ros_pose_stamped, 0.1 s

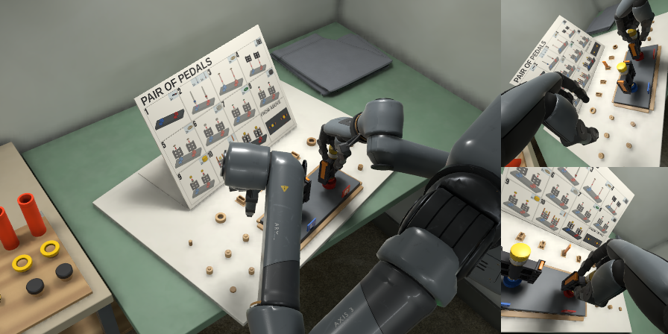R 426 -82 156, 3 -1 -100, 94 -33 3, 9, tips 16 29 123, 25 64 125, 6 44 75, -13 41 66. L 457 178 216, 0 0 -100, -73 68 0, 31, tips 16 -14 123, 26 -79 125, 6 -43 75, -13 -40 67. Base. Camera -33 740 1045, 46 -54 -71, -75 -66 0
right_pose: {position: {x: 0.4259, y: -0.0815, z: 0.1560}, orientation: {x: 0.816, y: 0.578, z: 0.010, w: 0.012}}
right_gripper: {position: 0.0086}
right_thumb: {thumb_x: 0.0165, thumb_y: 0.0290, thumb_z: 0.1235}
right_index: {index_x: 0.0251, index_y: 0.0641, index_z: 0.1247}
right_middle: {middle_x: 0.0056, middle_y: 0.0441, middle_z: 0.0746}
right_ring: {ring_x: -0.0131, ring_y: 0.0406, ring_z: 0.0663}
left_pose: {position: {x: 0.4566, y: 0.1777, z: 0.2164}, orientation: {x: -0.398, y: 0.917, z: 0.000, w: 0.002}}
left_gripper: {position: 0.0308}
left_thumb: {thumb_x: 0.0165, thumb_y: -0.0138, thumb_z: 0.1234}
left_index: {index_x: 0.0264, index_y: -0.0788, index_z: 0.1249}
left_middle: {middle_x: 0.0056, middle_y: -0.0434, middle_z: 0.0751}
left_ring: {ring_x: -0.0131, ring_y: -0.0402, ring_z: 0.0666}
base: {forward: 0.0000, left: 0.0000, turn_left: 0.000}

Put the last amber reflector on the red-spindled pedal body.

right_pose: {position: {x: 0.4260, y: -0.0815, z: 0.1578}, orientation: {x: 0.815, y: 0.579, z: 0.010, w: 0.012}}
right_gripper: {position: 0.0129}
right_thumb: {thumb_x: 0.0165, thumb_y: 0.0260, thumb_z: 0.1235}
right_index: {index_x: 0.0251, index_y: 0.0666, index_z: 0.1251}
right_middle: {middle_x: 0.0056, middle_y: 0.0439, middle_z: 0.0740}
right_ring: {ring_x: -0.0133, ring_y: 0.0405, ring_z: 0.0657}
left_pose: {position: {x: 0.4567, y: 0.1776, z: 0.2162}, orientation: {x: -0.398, y: 0.917, z: 0.000, w: 0.002}}
left_thumb: {thumb_x: 0.0165, thumb_y: -0.0137, thumb_z: 0.1234}
left_index: {index_x: 0.0261, index_y: -0.0789, index_z: 0.1249}
left_middle: {middle_x: 0.0056, middle_y: -0.0434, middle_z: 0.0752}
left_ring: {ring_x: -0.0132, ring_y: -0.0404, ring_z: 0.0660}
